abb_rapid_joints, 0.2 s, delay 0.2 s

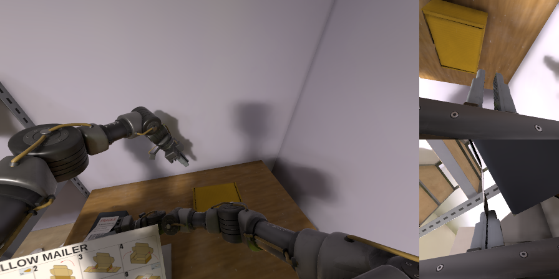R joints 46 -10 -88 55 -5 24 -30, 451 313 948, -1 100 -4, -29 -4 -96, 0. L joints 96 1 -106 54 -55 33 58, 642 -42 1075, -6 -49 -87, 99 -11 0, 15. Torso joints 834. Base. Camera 140 -23 1548, 79 -22 -57, -26 -97 0
T_ROB_R: MoveAbsJ [45.9,-10.2,-87.6,55.0,-4.8,23.7,-29.9], vmax, fine, tool0;
T_ROB_R: g_MoveTo 0.4;
T_ROB_L: MoveAbsJ [96.4,1.1,-105.7,54.1,-55.4,32.7,57.7], vmax, fine, tool0;
T_ROB_L: g_MoveTo 15.0;
Set_torso [833.9];
Set_base [0.0,0.0,0.0];

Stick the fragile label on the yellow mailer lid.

T_ROB_R: MoveAbsJ [47.4,-9.4,-82.6,57.0,-8.3,24.3,-22.2], vmax, fine, tool0;
T_ROB_R: g_MoveTo 0.0;
Set_base [-0.1,0.0,0.0];
